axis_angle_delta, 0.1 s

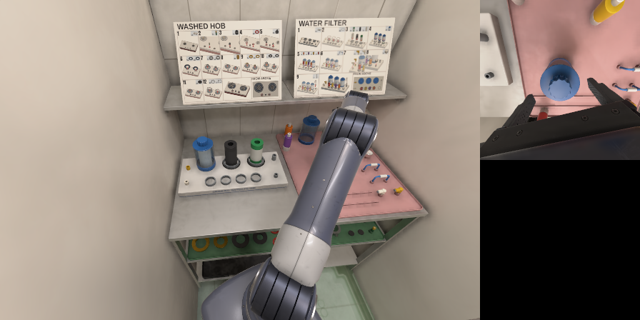R 411 -517 182, 0 0 -100, -4 -100 0, 106. Base. Camera 15 117 738, 64 -30 -70, -43 -90 0

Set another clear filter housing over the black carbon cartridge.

position: 0.0 0.1 -3.0; rotation: 0.88 0.48 0.02 0.1
base: 0.0 0.0 0.0
